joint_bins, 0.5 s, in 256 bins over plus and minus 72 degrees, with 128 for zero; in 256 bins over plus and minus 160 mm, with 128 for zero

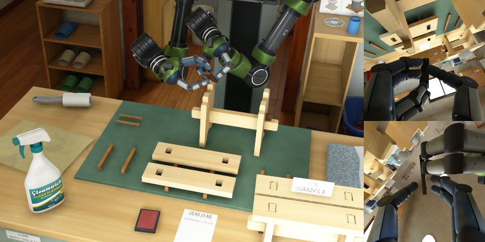R joints 7 15 121 55 -89 -93, 542 -48 280, 5 100 5, -75 1 66, 26, tips 0 -22 145, 12 21 146, -12 21 147. L joints -53 23 118 -88 -106 -97, 517 -25 250, 76 14 -64, 16 91 38, 6, tips 0 12 128, 12 -11 130, -12 -12 129. Torso joints 559. Base. Camera 1877 193 1058, -79 -19 -58, -24 97 2

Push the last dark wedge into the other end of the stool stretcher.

128 128 128 128 128 128 25 128 135 128 128 123 128 128 122 128 128 128 128 128 128 128 0 128 128 128 128 128 128 128 128 128 128 128 128 128
